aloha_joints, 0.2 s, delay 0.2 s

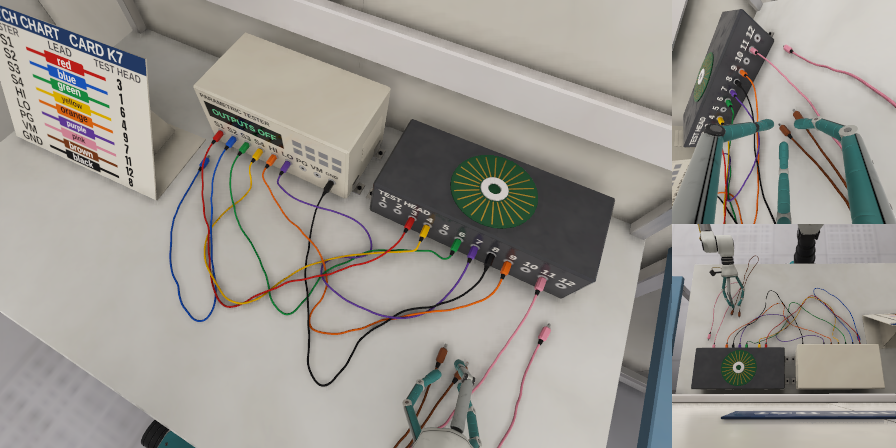R joints 129 109 -116 127 -112 55 22, 521 -430 56, 74 1 -67, -67 -1 -74, 35, tips 0 -24 200, 21 12 200, -21 11 200. Torso joints 254. Base. Camera 386 -288 724, 40 21 -89, 47 -88 0
[2.258, 1.908, -2.024, 2.211, -1.958, 0.952, 0.384, 0.20, 0.000, -0.024, 0.200, 0.021, 0.012, 0.200, -0.021, 0.011, 0.200, 0.254, 0.000, 0.000, 0.000]

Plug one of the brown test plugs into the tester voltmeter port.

[2.272, 1.780, -2.081, 2.246, -2.133, 1.017, 0.712, 0.12, 0.000, -0.017, 0.198, 0.013, 0.007, 0.197, -0.011, 0.006, 0.197, 0.254, 0.000, 0.000, 0.000]
